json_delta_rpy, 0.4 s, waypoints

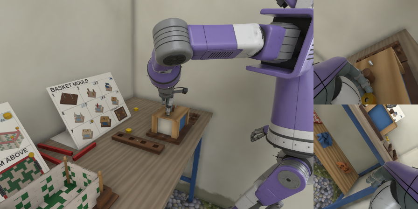R 96 -201 769, 31 -18 -93, 80 58 15, 96, tips 15 -12 123, 21 106 124, 4 106 125, -13 107 122. L 426 215 937, 7 -8 -99, -69 71 -10, 21, tips 15 -28 124, 24 -63 125, 6 -65 126, -10 -43 56. Base. Camera -193 823 1303, 71 -61 -36, -64 -77 4

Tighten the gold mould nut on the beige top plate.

{"right": {"position": {"x": -0.3, "y": 0.1, "z": -0.1}, "thumb": {"thumb_x": -0.1, "thumb_y": 0.1, "thumb_z": 0.0}, "index": {"index_x": 0.0, "index_y": -0.1, "index_z": 0.0}, "ring": {"ring_x": 0.0, "ring_y": -0.1, "ring_z": 0.0}}, "left": {"position": {"x": 0.0, "y": 0.1, "z": 0.9}, "rotation": {"roll": 0.2, "pitch": 0.0, "yaw": -15.8}, "grip": 0.06, "thumb": {"thumb_x": -0.8, "thumb_y": -17.9, "thumb_z": -5.5}, "index": {"index_x": -1.6, "index_y": 8.5, "index_z": -2.2}, "middle": {"middle_x": -0.5, "middle_y": 11.4, "middle_z": -4.7}, "ring": {"ring_x": 0.0, "ring_y": 0.4, "ring_z": 0.1}}, "base": {"forward": 0.0, "left": 0.2, "turn_left": 0.0}}
